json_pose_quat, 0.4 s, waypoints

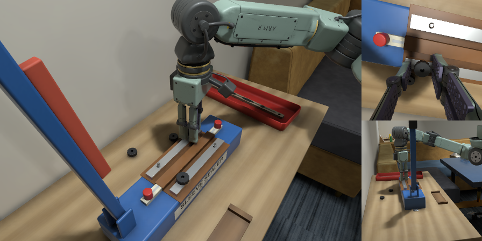R 694 118 93, 0 0 -100, -36 93 0, 33. Base. Camera 394 417 461, 58 -51 -63, -67 -74 -2
{"arm": {"position": [0.694, 0.118, 0.093], "rotation": [0.001, 0.185, -0.983, -0.001], "gripper": 0.033}, "base": [0.000, 0.000, 0.000]}

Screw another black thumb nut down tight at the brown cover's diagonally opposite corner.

{"arm": {"position": [0.694, 0.118, 0.092], "rotation": [0.002, 0.441, -0.897, -0.001], "gripper": 0.016}}
